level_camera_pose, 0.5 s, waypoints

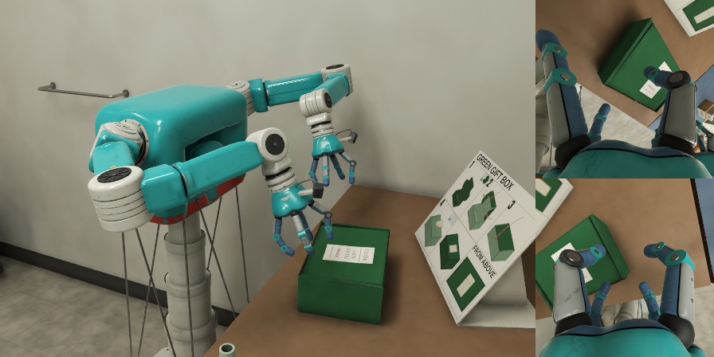R 82 476 880, 41 90 -17, -91 41 -2, 70, tips 0 -42 124, 42 0 123, 0 42 123, -41 0 123. L 176 472 1194, 24 91 -35, 90 -33 -26, 70, tips 0 42 123, 93 0 112, 0 -41 123, -92 0 112. Base. Camera 1524, 0 36 93, 100 0 0
R521619470541590483409541498070t500500500i500500500m500500500r500500500 L544618549524591465590467474070t500500500i500500500m500500500r500500500 B500500500

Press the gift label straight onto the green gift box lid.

L544618549524591465591466474070i504500497r497500497
